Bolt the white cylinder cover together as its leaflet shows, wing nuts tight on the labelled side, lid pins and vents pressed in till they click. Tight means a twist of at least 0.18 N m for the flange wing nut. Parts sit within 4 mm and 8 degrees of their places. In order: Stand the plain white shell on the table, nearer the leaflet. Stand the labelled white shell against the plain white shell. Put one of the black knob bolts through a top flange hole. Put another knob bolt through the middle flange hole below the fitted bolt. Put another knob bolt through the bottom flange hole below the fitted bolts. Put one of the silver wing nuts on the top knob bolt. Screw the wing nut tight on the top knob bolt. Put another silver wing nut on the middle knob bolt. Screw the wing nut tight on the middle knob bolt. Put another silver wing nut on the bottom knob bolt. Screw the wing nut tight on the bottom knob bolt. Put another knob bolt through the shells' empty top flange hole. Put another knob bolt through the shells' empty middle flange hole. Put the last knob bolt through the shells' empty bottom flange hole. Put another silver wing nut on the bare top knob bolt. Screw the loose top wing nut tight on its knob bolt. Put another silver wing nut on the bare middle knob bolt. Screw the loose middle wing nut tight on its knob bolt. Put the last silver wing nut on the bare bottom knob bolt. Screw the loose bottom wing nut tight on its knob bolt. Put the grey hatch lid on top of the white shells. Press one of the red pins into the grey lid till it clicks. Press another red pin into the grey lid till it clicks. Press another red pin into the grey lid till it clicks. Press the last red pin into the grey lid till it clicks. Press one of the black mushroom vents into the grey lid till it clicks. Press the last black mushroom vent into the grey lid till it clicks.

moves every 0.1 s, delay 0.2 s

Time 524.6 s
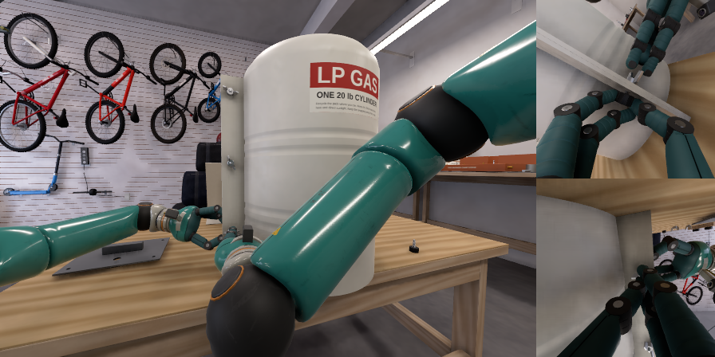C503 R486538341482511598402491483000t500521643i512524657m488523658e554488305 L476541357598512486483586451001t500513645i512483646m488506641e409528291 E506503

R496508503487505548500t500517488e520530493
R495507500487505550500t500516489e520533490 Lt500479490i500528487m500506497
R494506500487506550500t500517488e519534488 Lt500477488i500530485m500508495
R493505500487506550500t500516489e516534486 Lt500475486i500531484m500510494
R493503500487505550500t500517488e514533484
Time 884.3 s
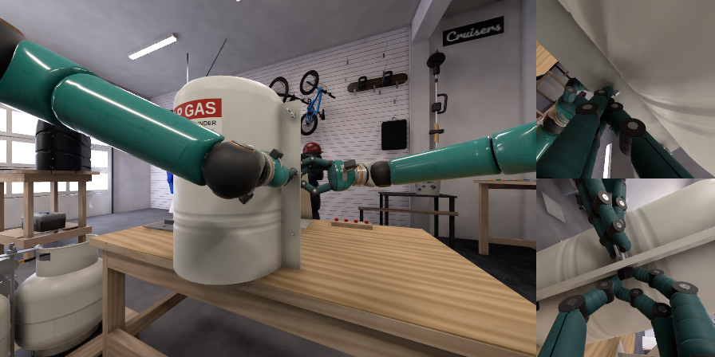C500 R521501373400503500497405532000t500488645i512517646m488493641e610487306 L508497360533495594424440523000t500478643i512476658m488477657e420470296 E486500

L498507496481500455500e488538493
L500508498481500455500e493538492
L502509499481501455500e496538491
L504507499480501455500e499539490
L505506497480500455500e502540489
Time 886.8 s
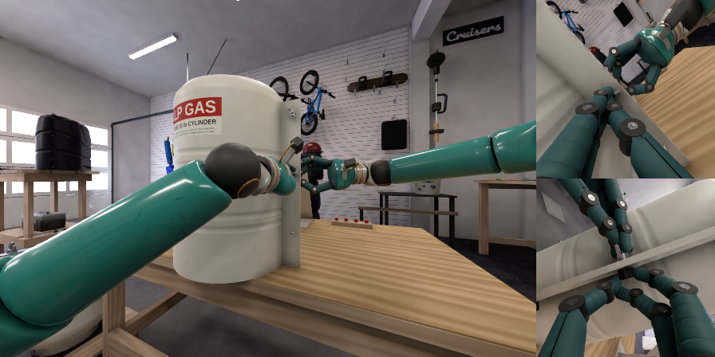C500 R521500373400503500497405532000t500488645i512517646m488493641e610487306 L516504358545506589558574466000t500478643i512476658m488477657e430534275 E486500

L493501503519500545500e481462520
L493500503519499545500e486461518
L493499504519499545500e489460516
L493497504519500545500e491459515
L494496503519500545500e494460513
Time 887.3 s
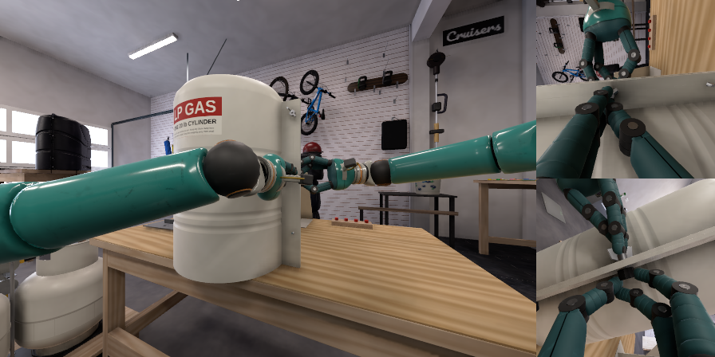C500 R521500373400503500497405532000t500488645i512517646m488493641e610487306 L511505360538508592477597500000t500478643i512475658m488477657e418514286 E486500

L495494503520499546500e498460512
L497493502519499545500i500509499e502461511
L498493502519499545500e504461509
L499493501519499545500e505462507
L500492500519499545500i500509499e508462506
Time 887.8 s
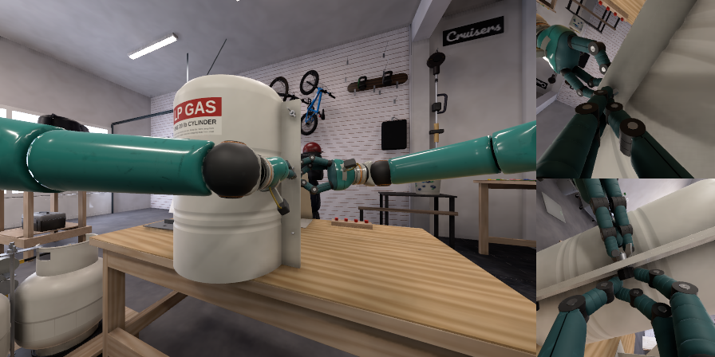C500 R521500373400503500497405532000t500488645i512517646m488493641e610487306 L508502361532503595413540528000t500478643i512475658m488477657e416492293 E486500

L502492499519500545500e511461505
L504492499519500545500e512461503
L504493498518499542500i500509499e515465502
L503496499511499526500i500509499
L501500499504500509500
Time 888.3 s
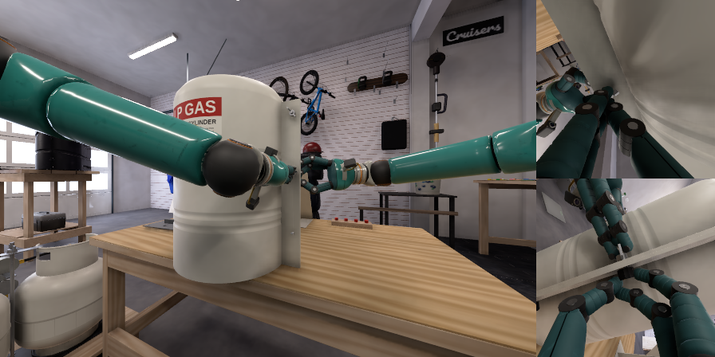C500 R521500373400503500497405531000t500488645i512517646m488493641e610487306 L508497361533495594418450526000t500478643i512475658m488477657e420471296 E486500

L500501500
hold
L500501500498500497500
L496504498491500481500
L493507495483500464500e485529498
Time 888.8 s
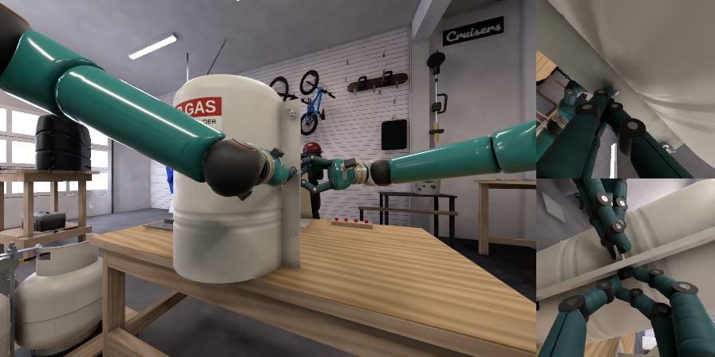C500 R521500373400503500497405531000t500488645i512517646m488493641e610487306 L509495361534493594432430519000t500478643i512475658m488477657e423465296 E486500

L493508494480500456500e483534496
L494507494481500454500e483538494
L497508496481500455500e487539493
L500509498481500455500e492538493
L503507499481500456500
